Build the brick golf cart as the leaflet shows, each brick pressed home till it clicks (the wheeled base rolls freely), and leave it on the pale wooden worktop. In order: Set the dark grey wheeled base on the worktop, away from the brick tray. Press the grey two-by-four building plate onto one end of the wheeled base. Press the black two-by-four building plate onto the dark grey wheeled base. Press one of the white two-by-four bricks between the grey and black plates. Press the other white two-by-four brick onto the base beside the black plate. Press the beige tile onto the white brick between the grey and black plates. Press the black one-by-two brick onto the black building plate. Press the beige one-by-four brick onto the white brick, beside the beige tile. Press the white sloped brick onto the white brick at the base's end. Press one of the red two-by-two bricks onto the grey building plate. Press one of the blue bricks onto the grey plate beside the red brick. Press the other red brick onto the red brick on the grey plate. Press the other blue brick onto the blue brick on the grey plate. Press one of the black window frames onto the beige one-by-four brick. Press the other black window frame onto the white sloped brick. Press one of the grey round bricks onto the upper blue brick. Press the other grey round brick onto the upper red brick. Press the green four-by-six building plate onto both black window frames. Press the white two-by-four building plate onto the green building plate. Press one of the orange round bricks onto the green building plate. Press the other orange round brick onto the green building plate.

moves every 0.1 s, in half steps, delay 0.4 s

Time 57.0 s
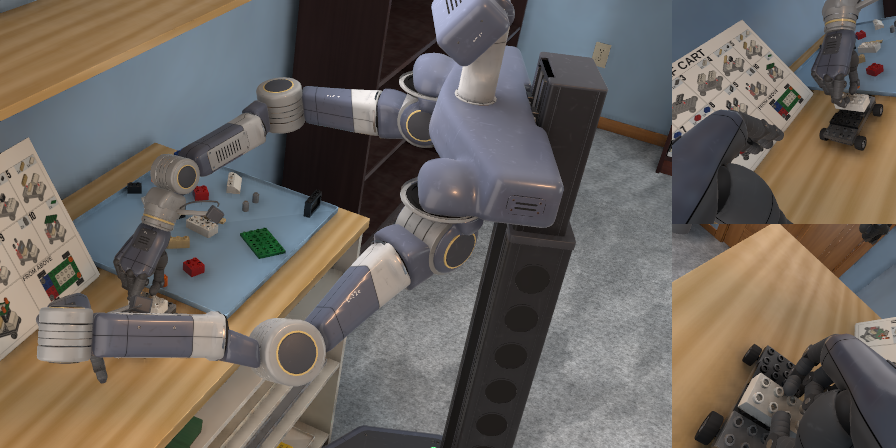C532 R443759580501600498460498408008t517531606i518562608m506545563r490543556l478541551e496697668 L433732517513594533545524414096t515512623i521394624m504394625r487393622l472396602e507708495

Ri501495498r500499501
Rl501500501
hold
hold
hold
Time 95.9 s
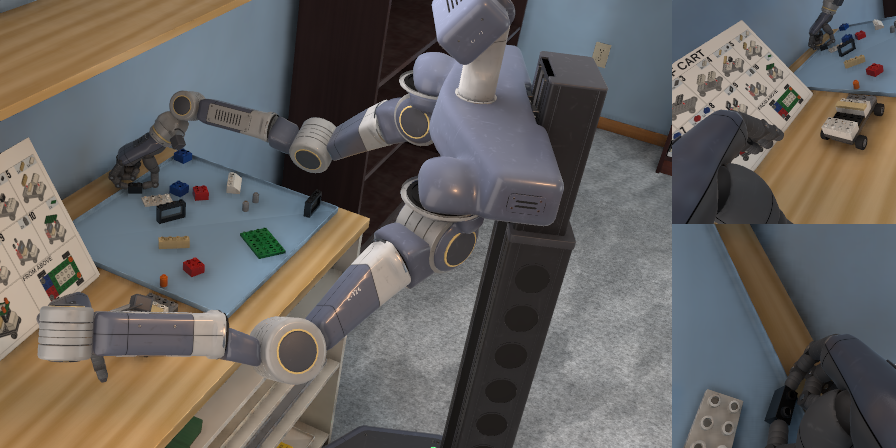C532 R416772698498600499402498480017t516523607i517567608m506544574r490540566l479539559e516724683 L433732517513594533545524414096t515512623i521394624m504394625r487393622l472396602e507708495

Rm500500497r500500497l501501498
Rm500500497r500500497l500500498
Rt500507498i501491497m500500497r500500497l500500498
R502492499t501510496i502488495m500500497l500500498
R502484499t500511496i502487494m500500497r500501498l500501498
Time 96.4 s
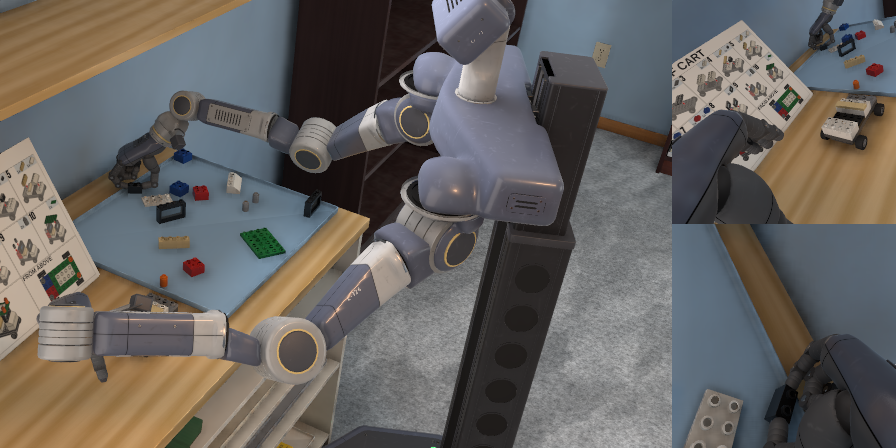C532 R416772698498600499402498480016t517525606i517567608m506544571r490540563l479539556e516724683 L433732517513594533545524414096t515512623i521394624m504394625r487393622l472396602e507708495

R503474493t500512495m500500497l500501498e501492509
R505468482500502500500m500501498r500501498e503498508
R504472452500508500500
R506482422500512500500
R509488404500514500500t501512495i503486494m500500499r499502499l500501499
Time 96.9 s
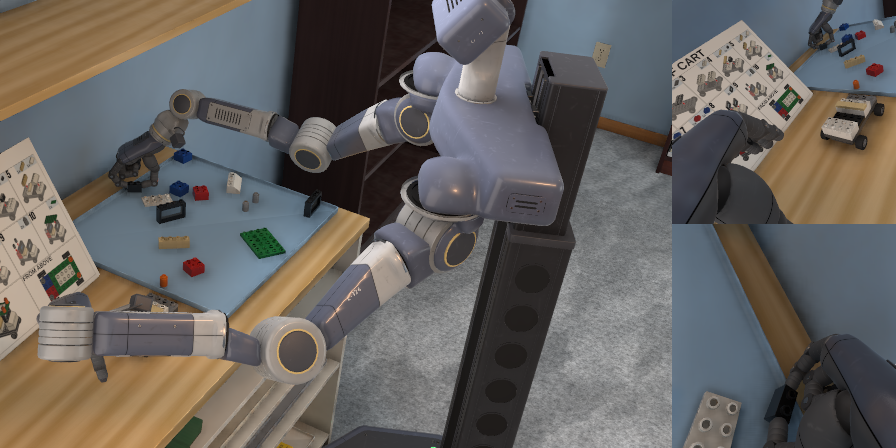C532 R416770697498600499402498480016t517525607i517567608m506544565r490540558l479540553e516724683 L433732517513594533545524414096t515512623i521394624m504394625r487393622l472396602e507708495

R510488398500514500500
R511490397500514500500
R514490397500514500500
R517490398499516498500
R520490399499516498500
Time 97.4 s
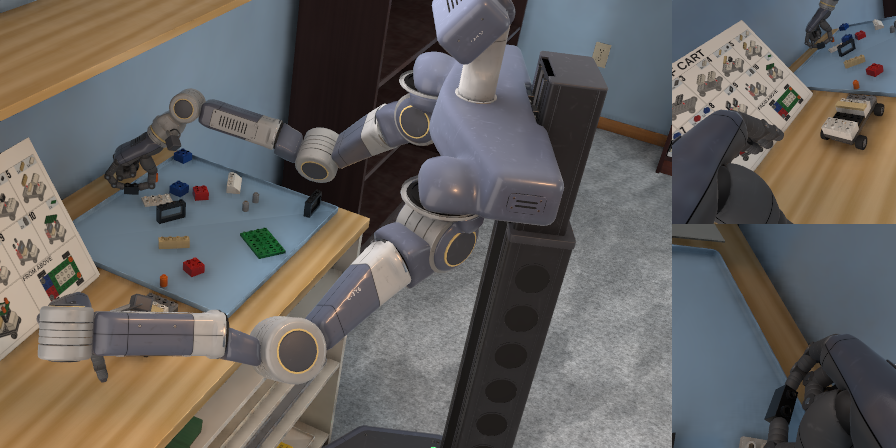C532 R416765685498600500401498486016t517525607i517567608m506545563r490541557l478541551e519730680 L433732517513594533545524414096t515512623i521394624m504394625r487393622l472396602e507708495

R521492398500514500500e491508468
R522490399500514500500
R524490401500516500500
R526490401500516500500
R528490400500514500500
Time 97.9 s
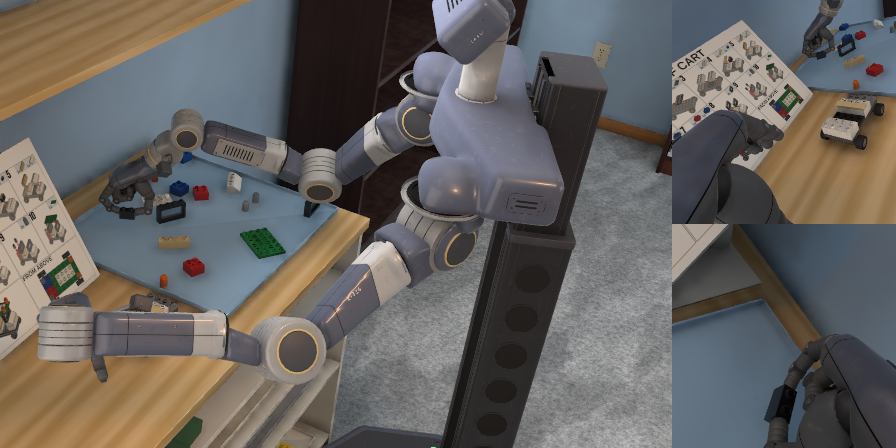C532 R420762655498600500400498501016t517525607i519567608m506545562r490542556l478542551e520737670 L433732517513594533545524414096t515512623i521394624m504394625r487393622l472396602e507708495

R528490400500514500500
R526488401499514498500
R527490403499514498500e473480448
R527492403500514500500e474478445
R527490403500516500500
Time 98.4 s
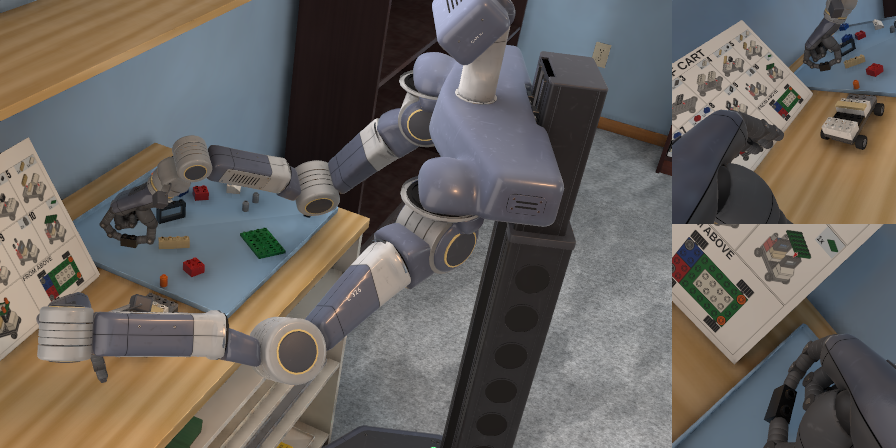C532 R427760624498600501401498517016t517525607i519567608m506545562r490542556l478542551e517738659 L433732517513594533545524414096t515512623i521394624m504394625r487393622l472396602e507708495

R529490402500516500500
R529490402500514500500
R525496407500514500500
R523504418500512500500
R516518449500508500500
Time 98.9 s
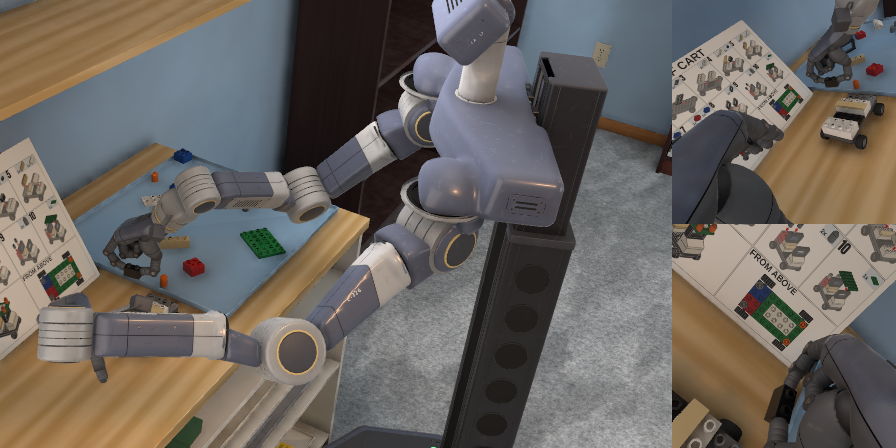C532 R434757596498600501405498531016t517525607i519567608m506545562r490542556l478542551e510733643 L433732517513594533545524414096t515512623i521394624m504394625r487393622l472396602e507708495

R507528478
R502520496
hold
R502500503
hold
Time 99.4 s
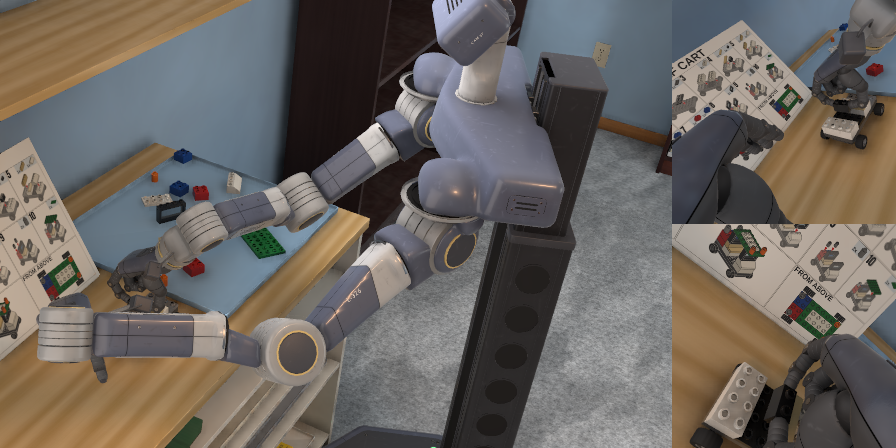C532 R440757574499600502409498541016t517525607i519567608m506545562r490542556l478542551e509726625 L433732517513594533545524414096t515512623i521394624m504394625r487393622l472396602e507708495

hold
hold
hold
hold
R502498503
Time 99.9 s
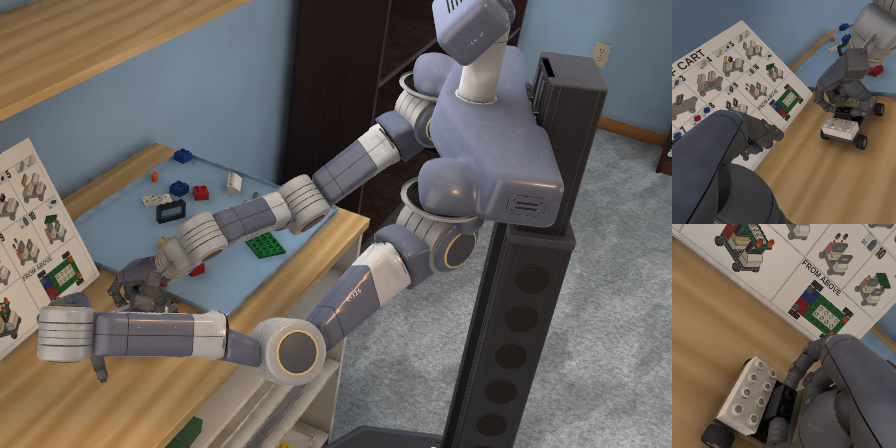C532 R440761572499600502409498542016t517525607i519567608m506545562r490542556l478542551e509727624 L433732517513594533545524414096t515512623i521394624m504394625r487393622l472396602e507708495

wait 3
R500498500500506500500t502512495i501487494r500501500
R499500498499510498500
R499506498
R500508500500502500500
R503504501
hold
